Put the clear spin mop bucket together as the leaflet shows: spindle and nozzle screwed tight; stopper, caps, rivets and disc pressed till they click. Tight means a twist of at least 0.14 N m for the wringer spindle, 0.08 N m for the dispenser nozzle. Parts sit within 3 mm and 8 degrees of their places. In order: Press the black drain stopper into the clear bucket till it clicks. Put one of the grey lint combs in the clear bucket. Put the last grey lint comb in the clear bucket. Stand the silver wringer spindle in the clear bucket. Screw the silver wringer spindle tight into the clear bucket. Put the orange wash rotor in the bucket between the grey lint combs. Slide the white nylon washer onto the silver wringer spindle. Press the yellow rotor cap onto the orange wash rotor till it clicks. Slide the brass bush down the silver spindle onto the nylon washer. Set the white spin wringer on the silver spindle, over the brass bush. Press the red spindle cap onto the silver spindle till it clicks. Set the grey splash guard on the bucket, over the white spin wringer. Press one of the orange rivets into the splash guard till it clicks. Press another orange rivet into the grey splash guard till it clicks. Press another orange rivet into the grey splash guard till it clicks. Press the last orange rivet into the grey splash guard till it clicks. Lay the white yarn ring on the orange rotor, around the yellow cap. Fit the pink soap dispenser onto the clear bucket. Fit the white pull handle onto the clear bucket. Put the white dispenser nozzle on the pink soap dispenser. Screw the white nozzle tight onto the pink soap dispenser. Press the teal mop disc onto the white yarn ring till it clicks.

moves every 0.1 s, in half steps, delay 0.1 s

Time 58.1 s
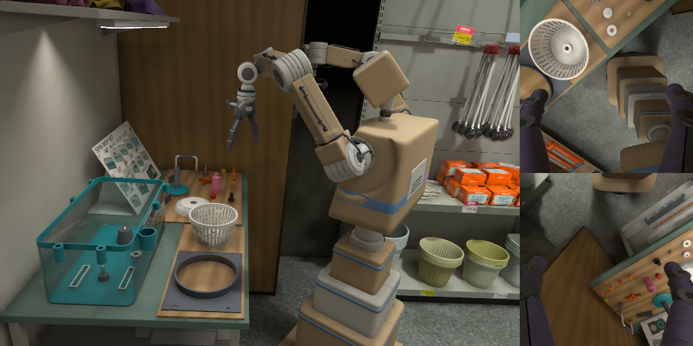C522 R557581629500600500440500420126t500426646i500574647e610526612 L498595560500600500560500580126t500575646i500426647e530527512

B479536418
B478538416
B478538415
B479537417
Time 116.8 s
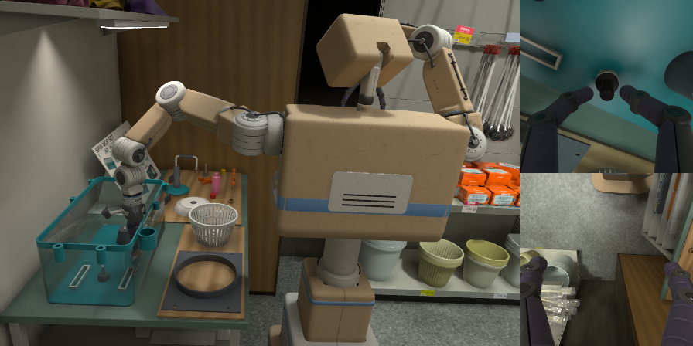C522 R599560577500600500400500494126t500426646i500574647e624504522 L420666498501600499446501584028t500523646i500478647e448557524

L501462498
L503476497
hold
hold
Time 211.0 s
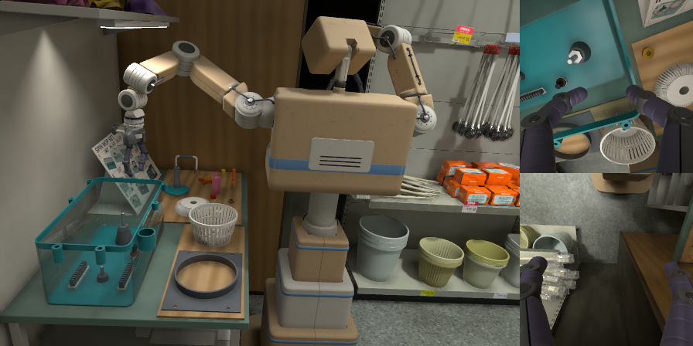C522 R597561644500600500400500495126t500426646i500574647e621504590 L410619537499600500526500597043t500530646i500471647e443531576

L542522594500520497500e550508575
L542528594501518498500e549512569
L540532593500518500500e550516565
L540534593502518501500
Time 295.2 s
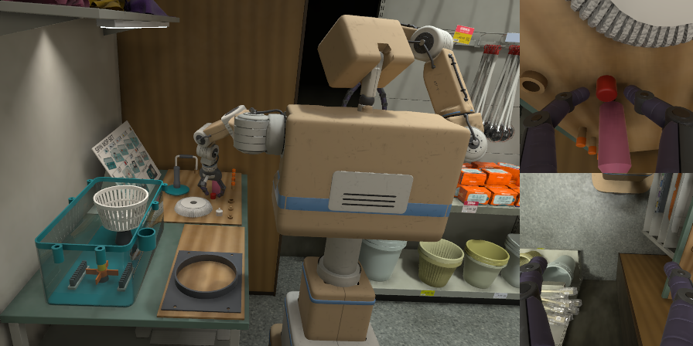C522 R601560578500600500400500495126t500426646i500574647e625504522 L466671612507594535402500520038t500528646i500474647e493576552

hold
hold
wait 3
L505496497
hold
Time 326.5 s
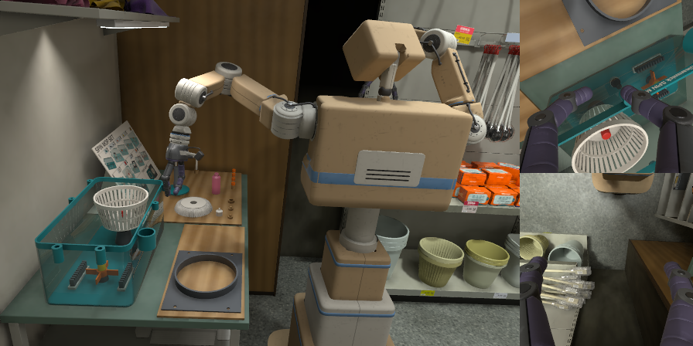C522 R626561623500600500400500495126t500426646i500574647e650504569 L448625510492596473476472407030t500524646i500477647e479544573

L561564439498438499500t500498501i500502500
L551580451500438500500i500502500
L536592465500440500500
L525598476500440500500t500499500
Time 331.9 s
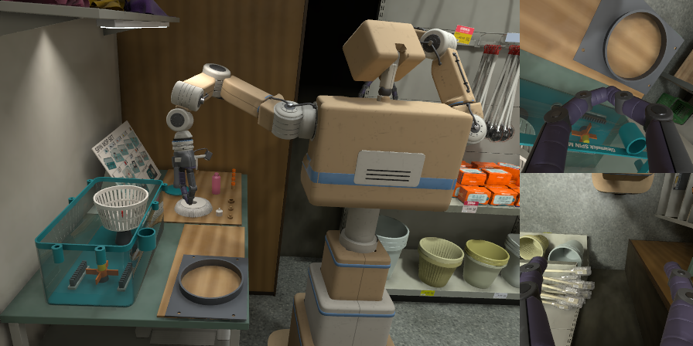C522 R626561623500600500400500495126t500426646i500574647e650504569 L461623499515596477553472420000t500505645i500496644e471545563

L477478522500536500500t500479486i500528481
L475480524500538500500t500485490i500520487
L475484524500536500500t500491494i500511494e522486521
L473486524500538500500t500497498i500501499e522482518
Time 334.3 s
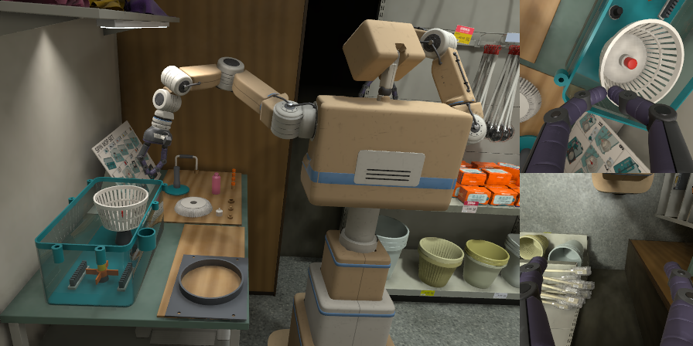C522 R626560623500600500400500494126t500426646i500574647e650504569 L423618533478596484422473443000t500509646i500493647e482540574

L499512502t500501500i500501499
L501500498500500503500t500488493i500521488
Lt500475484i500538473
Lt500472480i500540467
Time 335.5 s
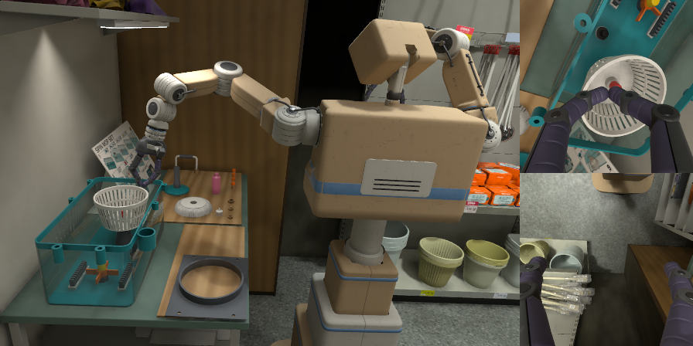C522 R627560605500600501400500495126t500426646i500574647e651504553 L422621516477596484423472443000t500510644i500495645e482542559

Lt500484491i500522486
Lt500473482i500537470
Lt500474482i500536469
Lt500481488i500528479
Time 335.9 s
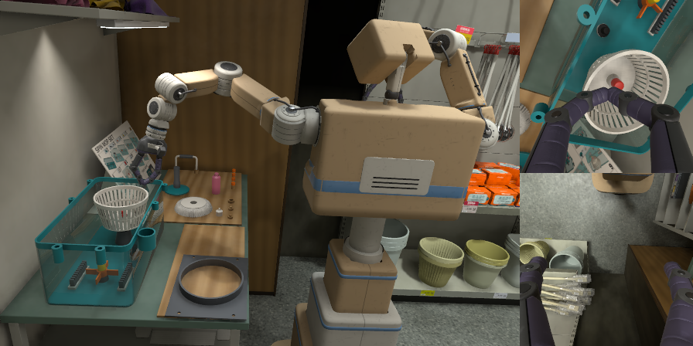C522 R626561608500600500400500495126t500426646i500574647e651504553 L422621519477596483423472443000t500507642i500497644e482542559

Lt500488492i500520486
Lt500494496i500512493
Lt500501500i500503499
Lt500505502i500495503
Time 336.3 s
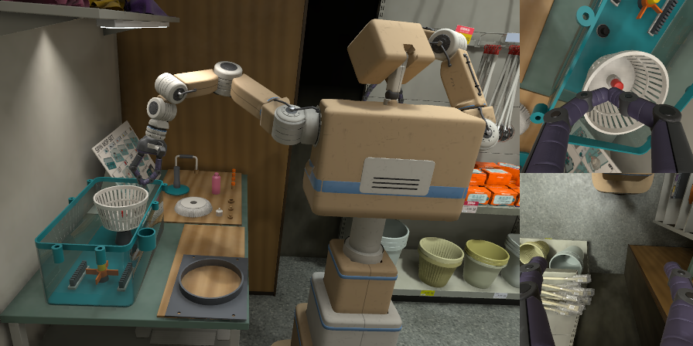C522 R626561608500600500400500495126t500426646i500574647e651504553 L422621518477596484423472443000t500508642i500497643e482542559

hold
hold
Lt500490496i500514492
Lt500476487i500533476
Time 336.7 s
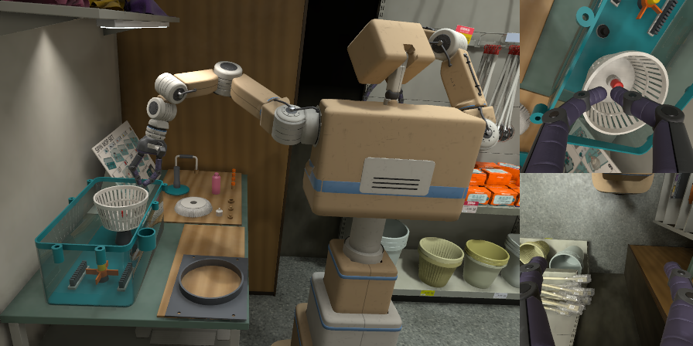C522 R626560608500600500400500495126t500426646i500574647e651504553 L422621518477596484423472443003t500512643i500493646e482542559

Lt500469478i500541462
Lt500475483i500534471
Lt500482489i500527480
Lt500489493i500520487
Lt500495497i500511494
Lt500501500i500502499
Lt500505502i500495503
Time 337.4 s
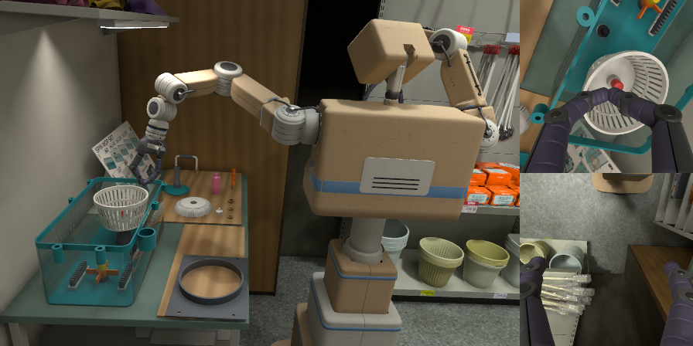C522 R626561608500600500400500495126t500426646i500574647e651504553 L422621518477596484423472443000t500509641i500497643e482542559

hold
hold
Lt500486493i500519488
Lt500472484i500537471
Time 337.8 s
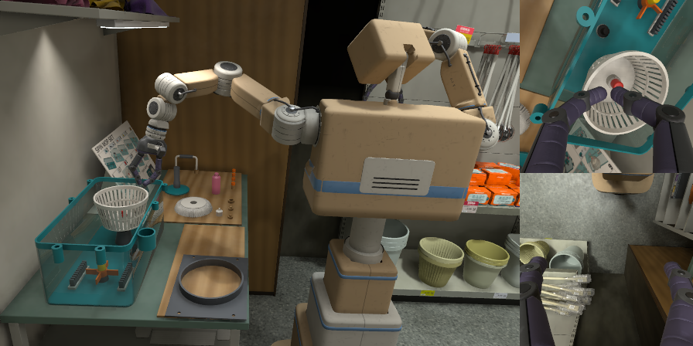C522 R626561608500600500400500495126t500426646i500574647e651504553 L422621518477596484423472443003t500512643i500493645e482542559

Lt500470480i500539464
Lt500478486i500532474
Lt500484490i500525482
Lt500491494i500517489
Lt500497498i500509495
Lt500503501i500500501
L504496498t500505502i500495503
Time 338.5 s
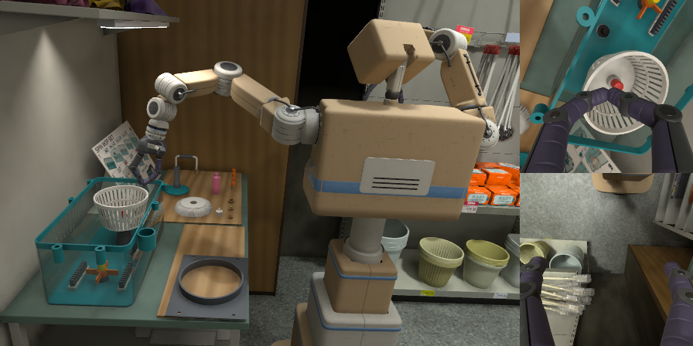C522 R626561608500600500400500495126t500426646i500574647e651504553 L422621518477596484423472443000t500508641i500497643e482542559

L520494488501488498500t500506502i500493503
L543494473501474498500t500509502i500487503
L566498458503458497500t500510502i500485502
L582504448505446497500t500507502
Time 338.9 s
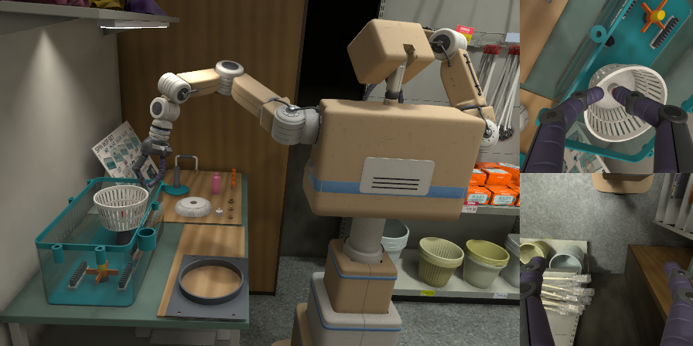C522 R626561608500600500400500495126t500426646i500574647e651504553 L428621515480596482430473433013t500517644i500487647e483542560

L589508442505442497500t500502501i500495500
L591510440504440495500t500499501
L592516441507438495500i500502500
L589524442507440495500t500498501
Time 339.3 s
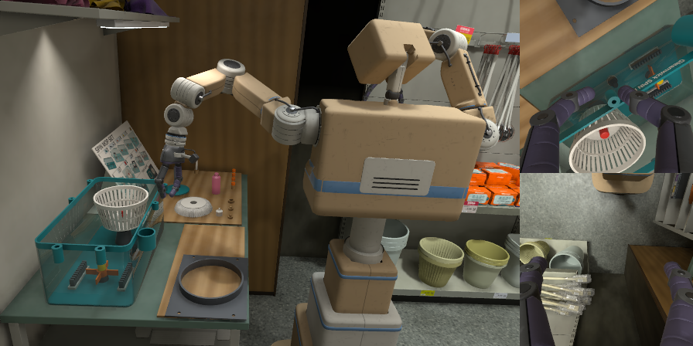C522 R626560608500600500400500495126t500426646i500574647e651504553 L447623503491597479464477410025t500521645i500480647e483540560

L584542445505438497500i500502500
L576558449505438497500
L563574458506438499500t500499500i500501500
L551588467506440499500t500499500
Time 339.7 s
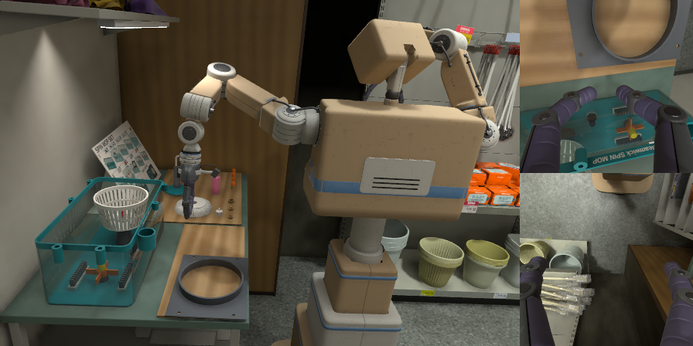C522 R626561608500600500400500495126t500426646i500574647e651504553 L464634493501598482507482402021t500519646i500481647e477543554

L535596477506440502500i500501500
L523598485506442502500t500499500
L512588492506452502500t500499500i500501500
L505570497503468503500
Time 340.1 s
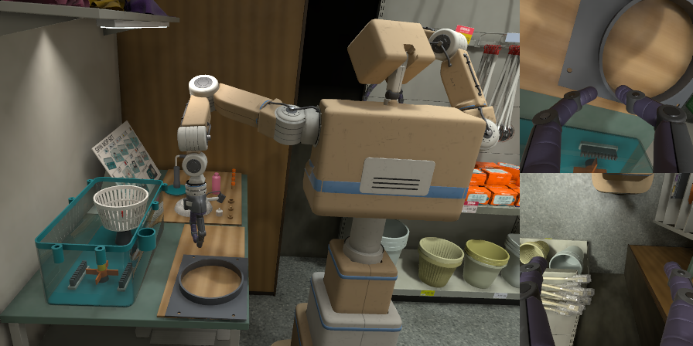C522 R626561608500600500400500495126t500426646i500574647e651504553 L470655489507599489547487413019t500518646i500482647e466553541

L503542497500482503500
L503514500
hold
hold
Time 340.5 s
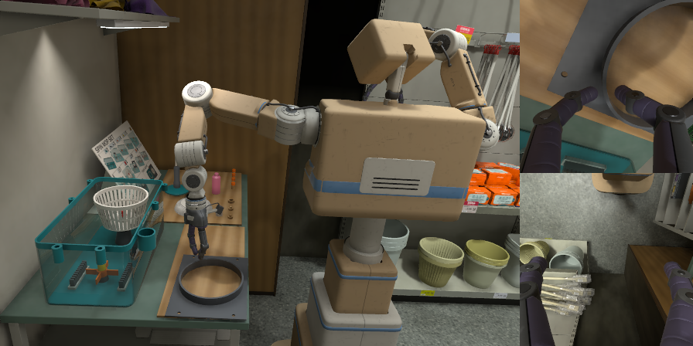C522 R626561608500600500400500495126t500426646i500574647e651504553 L470663489507599490557488419018t500517646i500483647e463557535

hold
hold
L501496496
hold
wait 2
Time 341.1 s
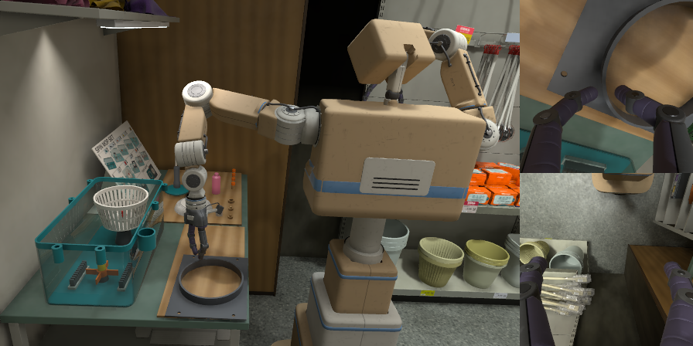C522 R626561608500600500400500495126t500426646i500574647e651504553 L470663488507599490557488419018t500517646i500483647e463557535

L501512498
L501528498
L501534498
L501530498
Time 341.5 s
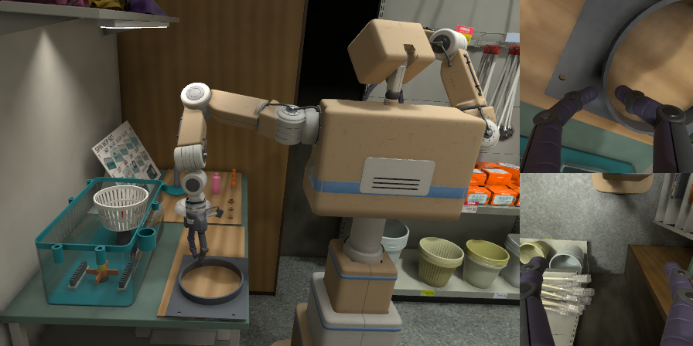C522 R626561608500600500400500495126t500426646i500574647e651504553 L470667488507599490557488419018t500517646i500483647e463558534

L501520498
L501512498500500500500
hold
hold
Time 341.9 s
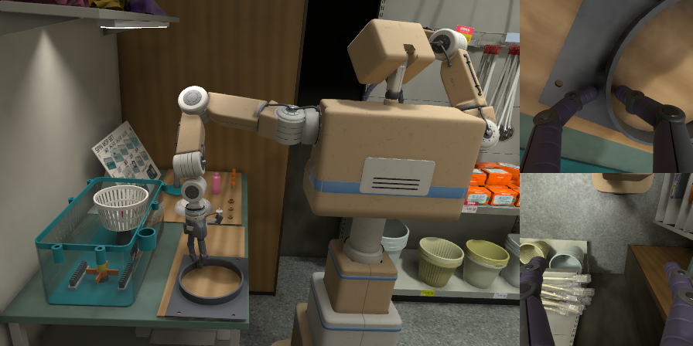C522 R626561608500600500400500495126t500426646i500574647e651504553 L470672488507599490557488419018t500517646i500483647e461560531

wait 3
L504496498
hold
hold
L501496498
hold
Lt500495500i500506500
hold
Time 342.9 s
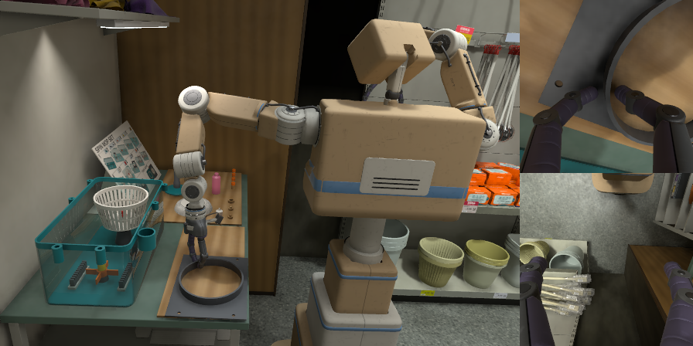C522 R626561608500600500400500495126t500426646i500574647e651504553 L470671488507599490557488419018t500517646i500483647e462560531

Lt500495500i500506499
Lt500495500i500506499
Lt500495500i500506500
Lt500495500i500505500
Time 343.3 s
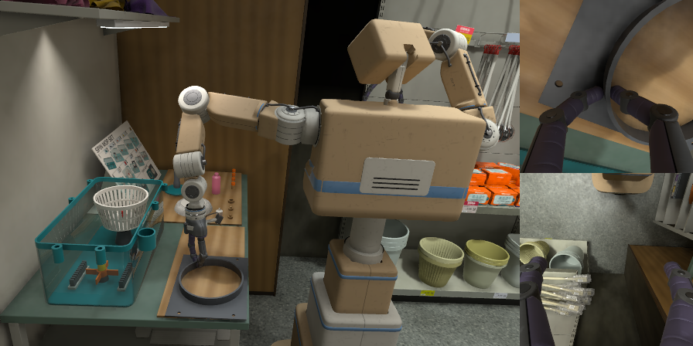C522 R626561608500600500400500495126t500426646i500574647e651504553 L470671488507599490557488419005t500511646i500489647e462560531

Lt500499500i500502500
L501496498497500497500t500486493i500519489
L500492500492500494500t500474483i500536474
L500490500489500494500t500466475i500545460
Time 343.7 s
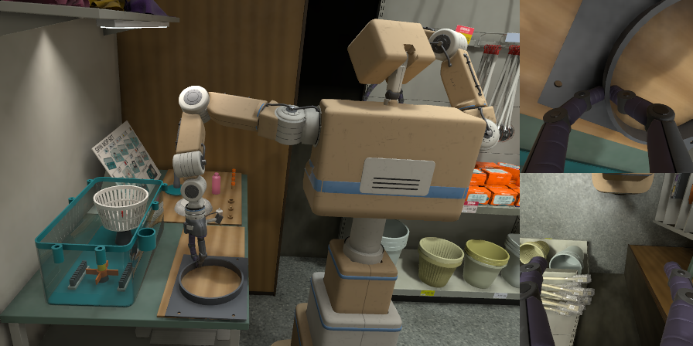C522 R626561608500600500400500495126t500426646i500574647e651504553 L470671488508599489557486419000t500508646i500494646e462560532

L500486500489500494500i500544462
L500484500492500494500
L501482498492500494500
L503482500493500496500
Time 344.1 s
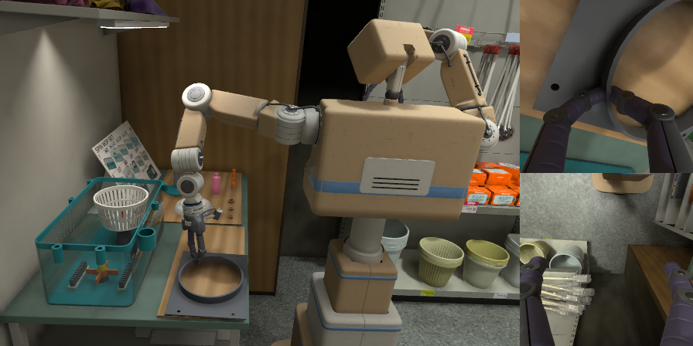C522 R626561608500600500400500495126t500426646i500574647e651504553 L470669489513598482556478420000t500507645i500494645e463559537

L503480500493500496500
L501482498
L501484498
hold
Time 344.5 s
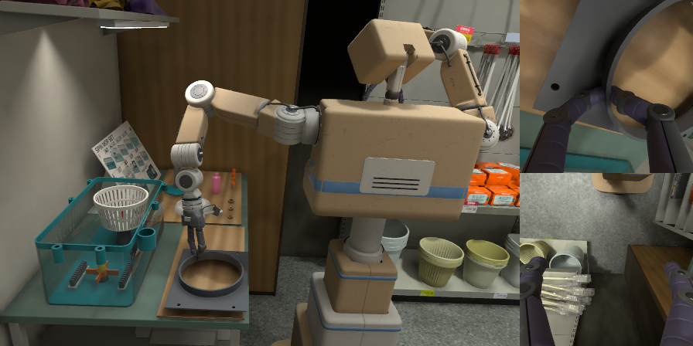C522 R626561608500600500400500495126t500426646i500574647e651504553 L470666489515597479556474421000t500507645i500494645e465557540

hold
L503496497
hold
L503492497
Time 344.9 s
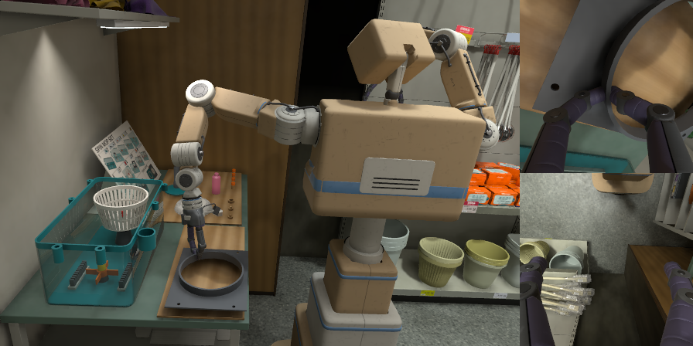C522 R626561608500600500400500495126t500426646i500574647e651504553 L470665489515597479556474421000t500507645i500494645e465557541

L503478500
L503462500
L501448498
L503442497
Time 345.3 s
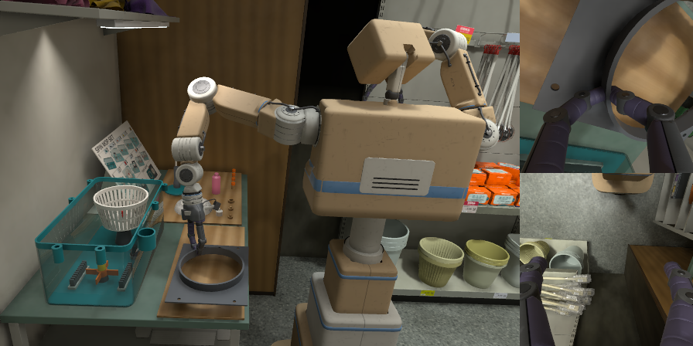C522 R626561608500600500400500495126t500426646i500574647e651504553 L470660489515597479556474421000t500507645i500494645e466555542

L503434497
L501430498500500497500
L501428498
L501430498
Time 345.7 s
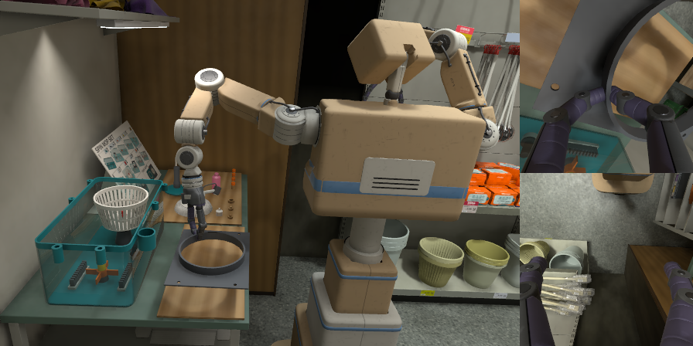C522 R626561608500600500400500495126t500426646i500574647e651504553 L470646489515597479556474421000t500507645i500494645e470548546

L498430499
L496432502
L490434510
L484438516498502499500
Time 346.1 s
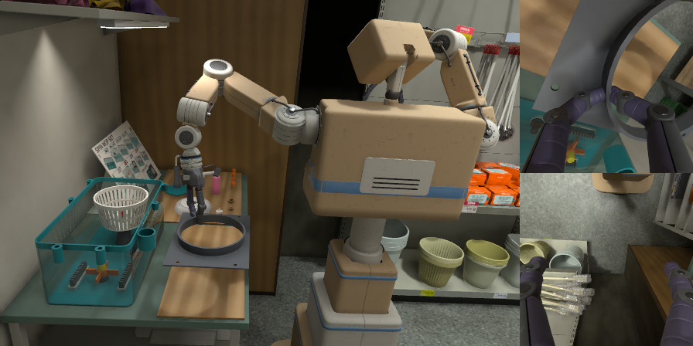C522 R626561608500600500400500495126t500426646i500574647e651504553 L469632490515597479556474421000t500507645i500494645e475541550

L482450516500510500500
L482466516500522500500
L483476514500532500500
L486482514498536499500
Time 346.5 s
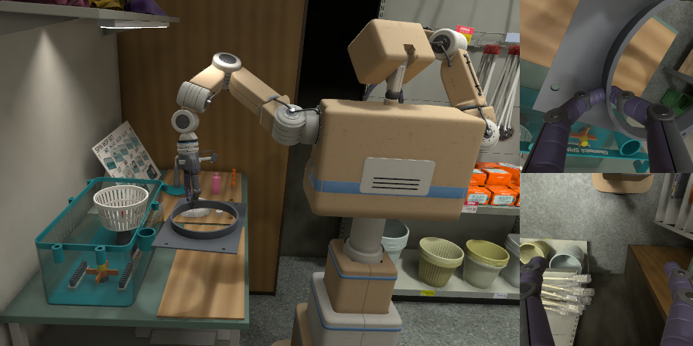C522 R626561608500600500400500495126t500426646i500574647e651504553 L465623493513597477547474415000t500507645i500494645e480536554

L486486514500538500500
L486488514500538500500
L484488516500536500500
L484488516500538500500
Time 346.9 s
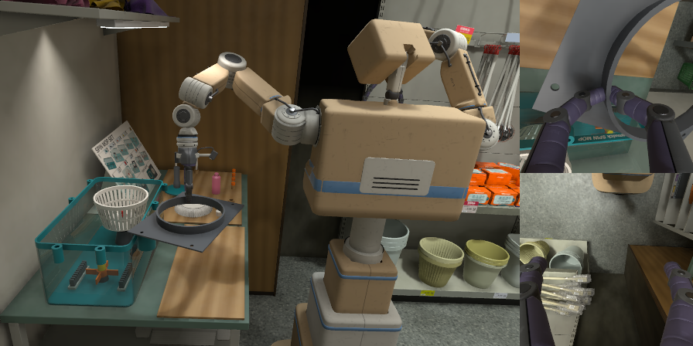C522 R626561608500600500400500495126t500426646i500574647e651504553 L461621497506597475522474406000t500507645i500494645e484535558

L484492516500538500500
L483492514500538500500t500467476i500543464
L483494514500538500500
L484494516500536500500
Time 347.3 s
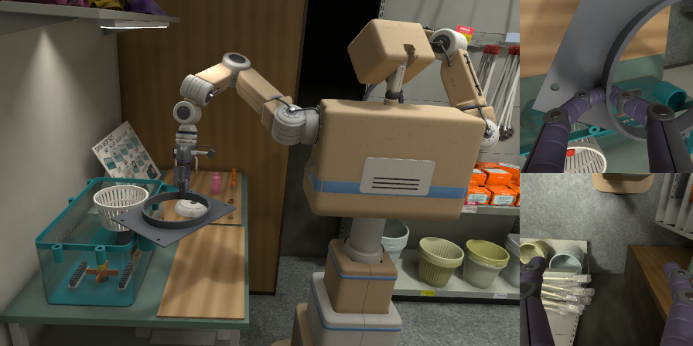C522 R626561608500600500400500495126t500426646i500574647e651504553 L457620501499597475495475403000t500507645i500494645e487535561

L483496517500536500500
L484496516500538500500
L483496514499538502500
L484496516499536502500
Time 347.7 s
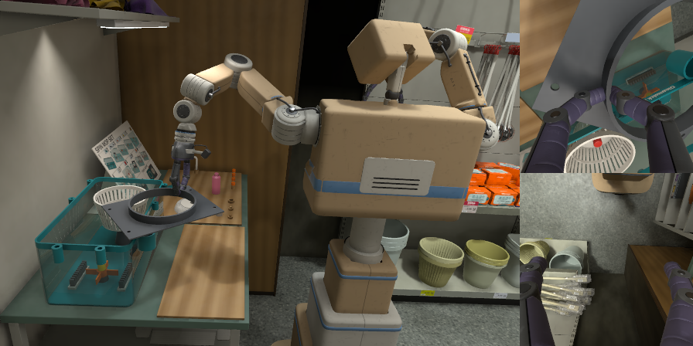C522 R626561608500600500400500495126t500426646i500574647e651504553 L453620504493597476469475408000t500507645i500494645e489536562

L482496519500530500500
L478496521500524500500
L475496521502514501500
L478496521
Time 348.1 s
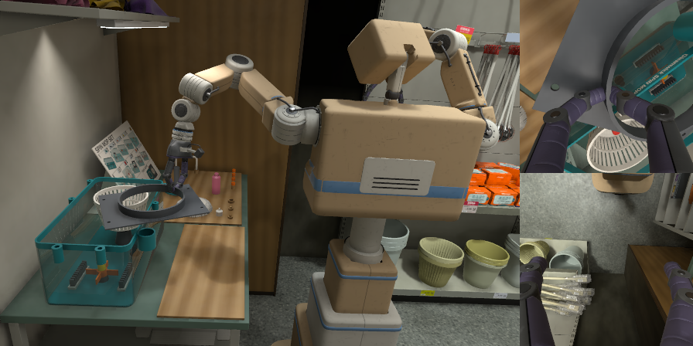C522 R626561608500600500400500495126t500426646i500574647e651504553 L448620509488597478451475417000t500507645i500494645e490537563

L487496513499500502500
hold
hold
L503494497
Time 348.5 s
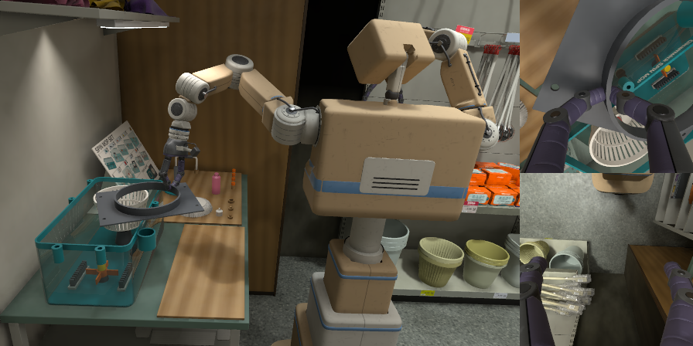C522 R626561608500600500400500495126t500426646i500574647e651504553 L445620511488597478450475417000t500507645i500494645e490537564

B501501500
B506507500
B516516500
B525525500
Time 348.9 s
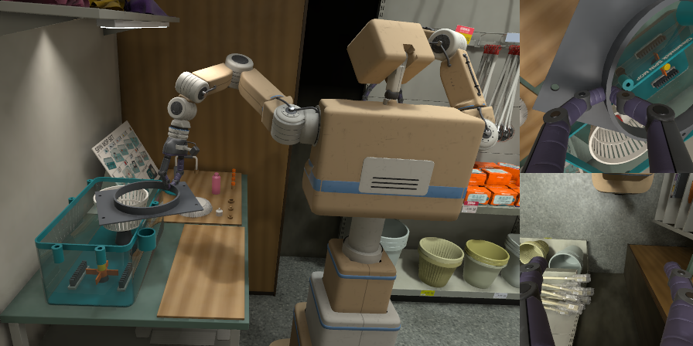C522 R625560609500600500400500495126t500426646i500574647e649504554 L444620512487597479450475417000t500507645i500494645e489537565

B529529501
B527527501
B519519500
hold
